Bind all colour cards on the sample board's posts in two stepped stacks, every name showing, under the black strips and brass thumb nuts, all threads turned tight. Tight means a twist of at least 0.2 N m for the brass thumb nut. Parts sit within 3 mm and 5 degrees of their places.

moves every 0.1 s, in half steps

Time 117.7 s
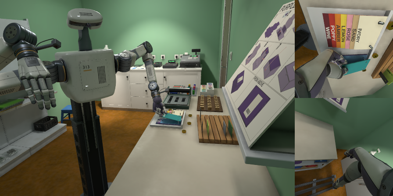C517 R419545397500600500564500423096t515488623i521606624m504606625r487607622l472604602e334542413 L527625554538523410518403483000t515459624i524446625m505447625r490457556l478458551e496523636

L504510498504500517500
L504508498505500515500
hold
hold
hold
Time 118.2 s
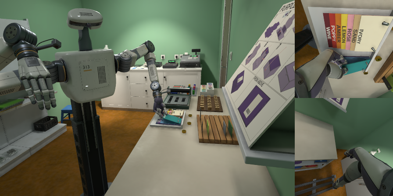C517 R419545397500600500564500423096t515488623i521606624m504606625r487607622l472604602e334542413 L527626553536528411525405481000t515459624i524446625m505447625r490457556l478458551e500522634

hold
hold
L499498502t500491497i499504499m500505498
L499496502t501500500i500501500m500501500
L500494500t500502500i500498500m500498500
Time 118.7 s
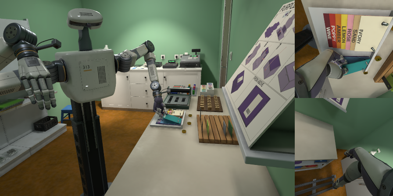C517 R420545397500600500564500423096t515488623i521606624m504606625r487607622l472604602e334542413 L527626554536528411525405480000t516461624i525446625m506446626r490457556l478458551e499521635

L498494499t500504500i500496500m500496500
L497494501t499505500i500494500m500493500r500501502l500501501
L495494504t499505500i500495500m500494500r500503503l501503503
L485494509r500502506l500501504
L472496518i499499500r500501504l501502504
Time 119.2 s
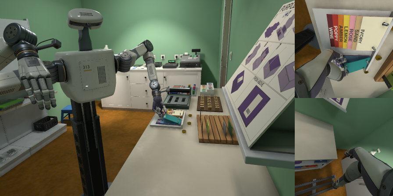C517 R420545397500600500564500423096t515488623i521606624m504606625r487607622l472604602e334542413 L525624555536528411525405480013t515467624i524439625m506439626r490460560l478460554e497520635

L463496524m501500500l500501506
L461494527r500500502
L467488526r500500502
L476482523r500500502
L492466516501502498500r500500502
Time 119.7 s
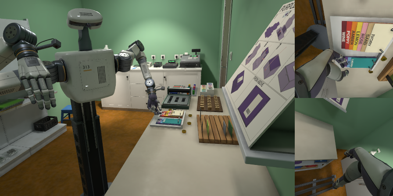C517 R419545397500600500564500423096t515488623i521606624m504606625r487607622l472604602e334542413 L517621561536528411525405481013t515467624i524439625m507439626r490460564l478461559e480520641

L510450506503506495500r500500502e448474503
L547450490510518480500r500500502l501500500e517458485
L579460470517532466500e589448464
L581476462517532466500e614450452
L565488466512526474500e588468459
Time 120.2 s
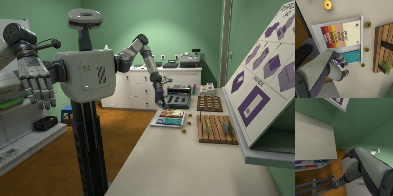C517 R420545397500600500564500423096t515488623i521606624m504606625r487607622l472604602e334542413 L531612556524532408501406467013t515467624i524439625m507439626r490460566l479461559e488509635

L550492470508520477500e548500481
L547490475508520477500e518526502
L562488471511524471500e516542508
L587486461519534462500e533550500
L607486448524542456500e556546486
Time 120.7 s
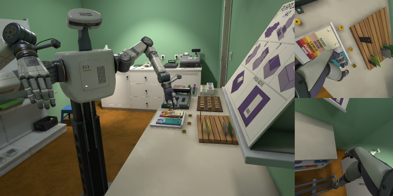C517 R419545397500600500564500423096t515488623i521606624m504606625r487607622l472604602e334542413 L547609547510539408467414460013t515467624i524439625m507439626r490460566l479461559e498515633

L616486441524544451500
L612484441524544451500
L610482442524544451500
L607482445523544453500
L609482441524546451500
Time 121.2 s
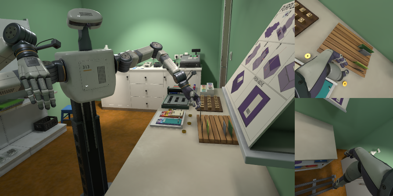C517 R419545397500600500564500423096t515488623i521606624m504606625r487607622l472604602e334542413 L575605533495556418422446468013t515467624i524439625m507439626r490460566l479461559e515525625

L609488441524544451500
L610492440522544450500
L607500440524544451500
L607508440524546451500
L599524442522542455500
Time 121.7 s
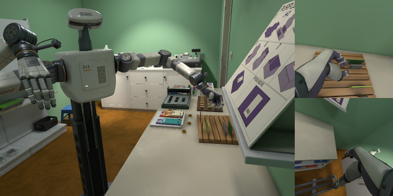C517 R419545397500600500564500423096t515488623i521606624m504606625r487607622l472604602e334542413 L602606518493575434401488498013t515467624i524439625m507439626r490460566l479461559e530538612

L592546442520538458500
L567560450516528468500
L535560468509514482500
L510544485
hold
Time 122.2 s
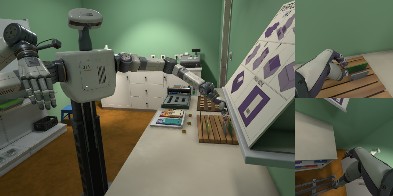C517 R420545397500600500564500423096t515488623i521606624m504606625r487607622l472604602e334542413 L613618510497582443401506514013t515467624i524439625m507439626r490460566l479461559e538551597

L499504502
hold
hold
hold
L502518489t500496500i500505500m500506500
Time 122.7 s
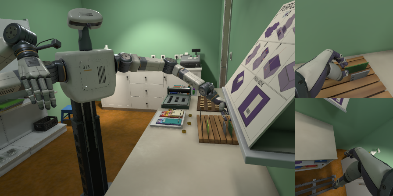C517 R420545397500600500564500423096t515488623i521606624m504606625r487607622l472604602e334542413 L613618510497582443401506514013t515467624i524439625m507439626r490460566l479461559e538551597

L503532481499500502500
L500528481t500496500i500505500m500506499
Lt500496500i500505500m500506499
Lt500496500i500505500m500505500
Lt500499500m499500500
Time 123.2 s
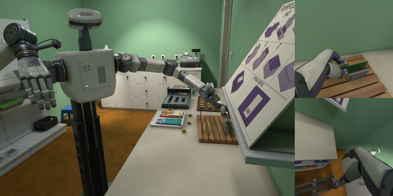C517 R419545397500600500564500423096t515488623i521606624m504606625r487607622l472604602e334542413 L614623507496581442401505514001t515463625i524447626m507447626r490460566l479461559e539554594

Lt501493498i499502499m499503498r500500499
Lt502485494i498505497m499506496r500500497l500500498
Lt502480492i498507496m499509495l501500497
L500496500t502482492r500500497
L500476500t502483493i498509496m499510495r500500497l501499497
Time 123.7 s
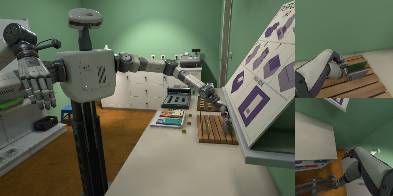C517 R420545397500600500564500423096t515488623i521606624m504606625r487607622l472604602e334542413 L614622507496582442401505514000t515460623i523447625m505447625r490460562l479461557e539554594

L500448500
L499416502i498509497m500510495r500500497l500500498
L491394506498496503500r500500497l500500498
L464402522491484518500
L437424538483472534500r499499498l500499498
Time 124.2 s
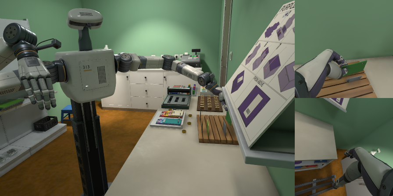C517 R420545397500600500564500423096t515488623i521606624m504606625r487607622l472604602e334542413 L609601510495579439400498506000t515460624i523447625m506448625r491460558l479460553e536546601

L420460551479462544500
L412488555478458550500
L408508555478458550500r500499499l500499499e455454559
L408512555477458551500e452460557
L406512554477458551500e447458554
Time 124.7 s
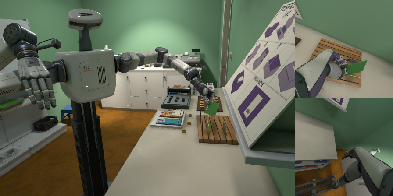C517 R420545397500600500564500423096t515488623i521606624m504606625r487607622l472604602e334542413 L587598522491561421413456476000t515460624i523447625m506448625r490458557l478459552e525533617

L406508554475458550500t501483493r500499499
L404512557475458550500
L406508554475458550500
L406510554477458551500
L404512553478458550500
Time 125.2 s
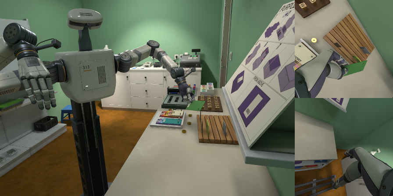C517 R419545397500600500564500423096t515488623i521606624m504606625r487607622l472604602e334542413 L563599536501541409453420463000t515460624i523447625m506448625r490458556l478459551e510521628

L403518555478458550500e431468534
L402528553475458550500e432478532
L404544553475458550500
L408562551477460547500
L418574543480466542500
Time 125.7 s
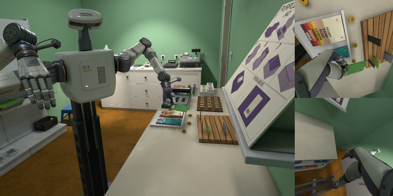C517 R419545397500600500564500423096t515488623i521606624m504606625r487607622l472604602e334542413 L540609549522526406503403474000t515460624i523447625m506448625r490458556l478459551e494517636

L432578535485472535500
L451566525488480526500
L469548518494486517500
L485526509496494510500
L493512503500498504500
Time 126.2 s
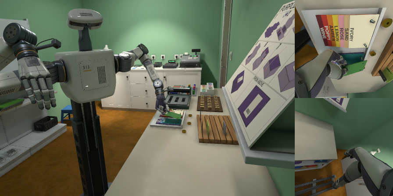C517 R419545397500600500564500423096t515488623i521606624m504606625r487607622l472604602e334542413 L531621553531522408523404485000t515460624i523447625m506448625r490458556l478459551e488527640

hold
hold
hold
L502508501505500496500
L503514502507500493500
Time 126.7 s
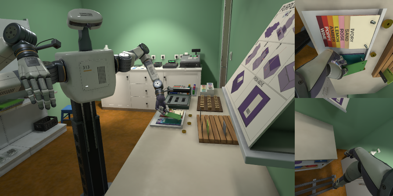C517 R419545397500600500564500423096t515488623i521606624m504606625r487607622l472604602e334542413 L531623554532524408521404482000t515460624i523447625m506448625r490458556l478459551e489527639

L502514501504500493500
L502510501
L499508502
L499508502502500501500t500483493r500499499
L500510500503498507500
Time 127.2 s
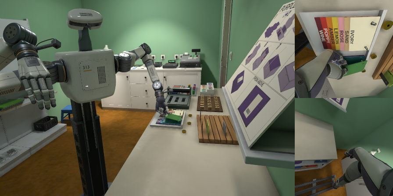C517 R419545397500600500564500423096t515488623i521606624m504606625r487607622l472604602e334542413 L531625554532525409520404481000t514460624i523447625m506448625r490457556l478459551e493526638

L504510498503498514500
L504506498502500511500
hold
hold
L500498500t500487495i499506497m500507496
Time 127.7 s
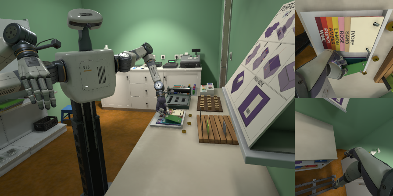C517 R419545397500600500564500423096t515488623i521606624m504606625r487607622l472604602e334542413 L531626554531528409526406479000t514460624i523447625m506448625r490457556l478459551e496526637

L500496500t500496499i500502499m500503499
L500494500t500501500i500499500m500499500
L500494500t500503500i500497500m500497500
L497494501t500504500i500495500m500495500
L492494502t500506500i500493500m500493500r500502504l500501502
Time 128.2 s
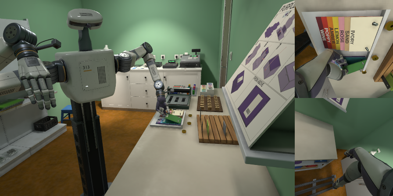C517 R419545397500600500564500423096t515488623i521606624m504606625r487607622l472604602e334542413 L531625554531528409526406479006t514464624i523443625m506444625r490457556l478459551e496525637

L481494507t501503500l500502505
L469496511i500497500r500502507l500501504
L460496517r500500504
L459494516r500500502l501500502
L465490518r500500502
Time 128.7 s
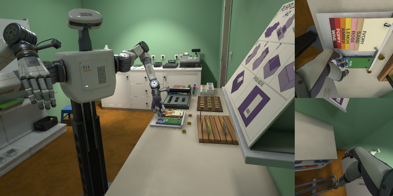C517 R419545397500600500564500423096t515488623i521606624m504606625r487607622l472604602e334542413 L523624557531528409526406480013t515467624i523439625m506439625r490459562l478460556e489522639

L475482517l500500502
L488466516r500500502l500500502
L497446512r500500502e438468508
L508418503503506495500e439452499
L521402492507514485500l500501501
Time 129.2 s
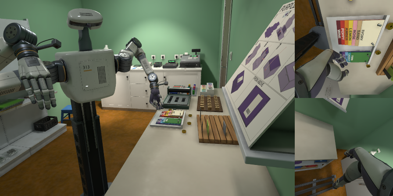C517 R419545397500600500564500423096t515488623i521606624m504606625r487607622l472604602e334542413 L521610560529529409523405477013t515467624i523439625m506439625r490459565l478460559e475515641

L544420476514526471500
L565448458517538459500
L576472449520542454500
L573480449519540455500l501500500e598460454
L552486460513532465500e571474463
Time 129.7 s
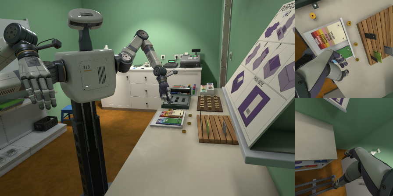C517 R420545397500600500564500423096t515488623i521606624m504606625r487607622l472604602e334542413 L536599549511537408480410461013t515467624i523439625m506439625r490459566l479461559e489502632

L533488474509522475500e539492480
L516494489504510486500e518496490
hold
hold
L502500501
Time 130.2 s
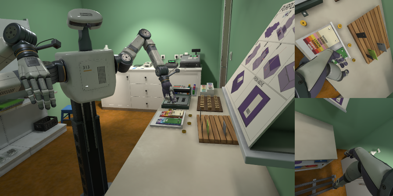C517 R420545397500600500564500423096t515488623i521606624m504606625r487607622l472604602e334542413 L539598547508539408470413461013t515467624i523439625m506439625r490459566l479461559e494501629

hold
Lt500502501i501498501
Lt500511503i500487503m500506496
Lt499527503i498472503m499518476
Lt500535500i495465499m500518460
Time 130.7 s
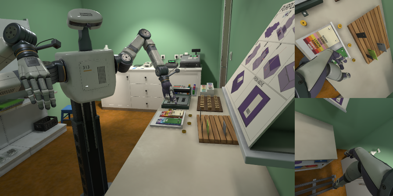C517 R419545397500600500564500423096t515488623i521606624m504606625r487607622l472604602e334542413 L539598547508539408470413461034t514485627i523418629m505453610r490459566l479461559e494501630

Lt501534496i496469495m500509459
Lt501521496i494482496m501501477
Lm501500491
Lm500499496
hold
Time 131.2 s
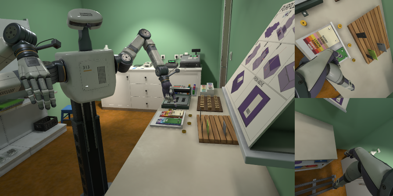C517 R419545397500600500564500423096t515488623i521606624m504606625r487607622l472604602e334542413 L539598547508539408470413461070t515512623i516395624m506457576r490459566l479461559e494501630

L504500498501502498500t500489501i499510501m500499498
L509502494504506493500i499512501
L514504490505510489500t500486501i500514501
L516504489505510489500t500489500i500512500
L520506487506512487500t499488500i500512500
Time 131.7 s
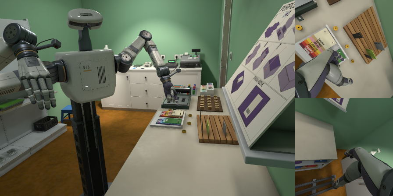C517 R419545397500600500564500423096t515488623i521606624m504606625r487607622l472604602e334542413 L542599545505542409462417460044t515495625i515414626m506457575r490459566l479461559e496504630

L528506482508516484500t500488500i500511500
L533506478508520479500t500489500i500511500
L536508478511520476500t500490500i500512500
L536508478511520476500t500491500i500513500
L536508478511520476500t500491500i500513500
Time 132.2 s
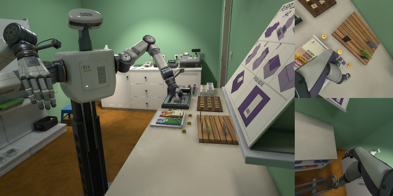C517 R419545397500600500564500423096t515488623i521606624m504606625r487607622l472604602e334542413 L550601540498549413440429462019t515479625i515432626m506457575r490459566l479461559e502512630

L534508477511522476500t500490500i500506500
L535508475511522476500t500495500
L537508476511520476500t501492498i502511497m500500499r500500499l500500499
L537508476511520476500t500496500i500502500m500499500r500501500l500499500
L535508475511522476500t500492498i501508498m500500499
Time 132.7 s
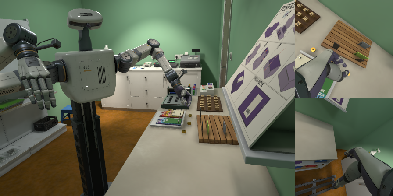C517 R419545397500600500564500423096t515488623i521606624m504606625r487607622l472604602e334542413 L559604534493558419421448469004t516468624i516442625m506456574r490460565l479461559e510519628

L535508475511522476500t501483494i502514494m500500497r500500498l500499498
L536508478511520476500t499500500i499497500m500500501r500500501l500501500
L535508475511520476500t499505502m500500501l500501501
L535508475511522476500
L535508475511522476500t500503501i499496501
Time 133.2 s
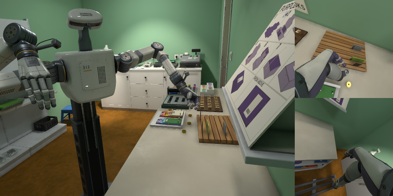C517 R419545397500600500564500423096t515488623i521606624m504606625r487607622l472604602e334542413 L568606528491567427407468482003t515467624i516440625m506456574r490460566l479461560e517525624

L534508477511520476500i500499501
L534508477511520476500
L535508475511522476500
L535508475511522476500
L532512476511520476500
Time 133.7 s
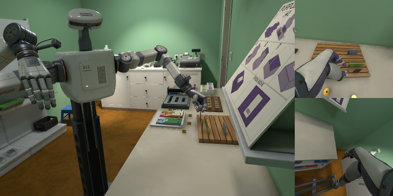C517 R419545397500600500564500423096t515488623i521606624m504606625r487607622l472604602e334542413 L577609522493576435401490499004t515467624i516439626m506456574r490460566l479461560e523531619

L531520474510520478500
L527526472508518479500
L527530472510516480500
L521528478507512485500
L511526486503508492500
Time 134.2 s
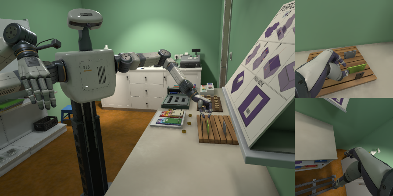C517 R420545397500600500564500423096t515488623i521606624m504606625r487607622l472604602e334542413 L584616516497581442401505513004t515467624i516439626m506456574r490460566l479461560e529538613

L504524490
L500524493501500498500
L500518496
L499510497
hold
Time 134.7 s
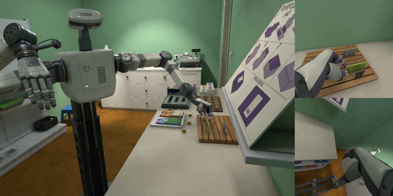C517 R420545397500600500564500423096t515488623i521606624m504606625r487607622l472604602e334542413 L584620515497582442401506514004t515467624i516439626m506456574r490460566l479461560e531541610

hold
hold
L500518488t500495500i500506500
L501534477
L499530480i501506500
L501512491t500496500i501506499
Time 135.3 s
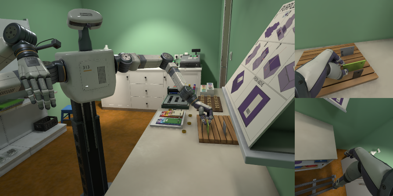C517 R420545397500600500564500423096t515488623i521606624m504606625r487607622l472604602e334542413 L584625512497582442401506514000t515463624i516445626m506456574r490460566l479461560e533544607

Lt500496500
Lt500501500i500502500
Lt501493497i501508497m500500499r500500498l500500499
Lt502486494i503516493m500500497r500500497l501500497
Lt502480492i503519491
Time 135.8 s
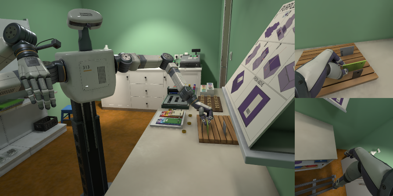C517 R419545397500600500564500423096t515488623i521606624m504606625r487607622l472604602e334542413 L584625512497582442401506514000t515461624i517448625m506456573r490460565l479461559e533545607

L500496500i503518492m500500497r500500497l501499497
L500474500m500500497r500500497l501500497
L500446500m500500497
L498412503497498501500m500500497r500500497l500500498
L492394509496494507500
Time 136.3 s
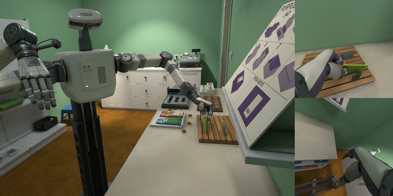C517 R420545397500600500564500423096t515488623i521606624m504606625r487607622l472604602e334542413 L584615512497581442401506513000t514460623i518448625m506456568r491460561l480461554e531540610

L473408523488482523500t503483493m500500497r499500497l500500498
L455438537480468539500
L444476547476460549500t504483493m500500497r500499498l500499498
L442500550474458552500
L442514550474456552500
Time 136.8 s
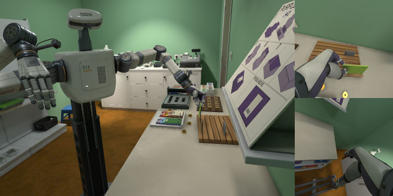C517 R419545397500600500564500423096t515488623i521606624m504606625r487607622l472604602e334542413 L573601520491568428404474488000t515460623i518448625m506456564r490460557l479460552e521529621

L440516549474456552500t504483493m500499499r499499499l500499499e458478532
L439516547475458550500
L441518548475458550500
L440518549475458550500r500498499l500499500
L439518547475460550500
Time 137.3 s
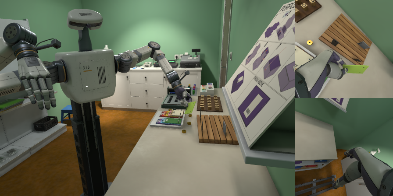C517 R419545397500600500564500423096t515488623i521606624m504606625r487607622l472604602e334542413 L559604531496548412431435468000t515460623i518448625m506455563r490459557l478459551e510523629

L438522546475460550500
L437528547475458550500
L438534546476458549500e469486516
L436542544476460549500e470500517
L443550542477462547500t505483493e469518523
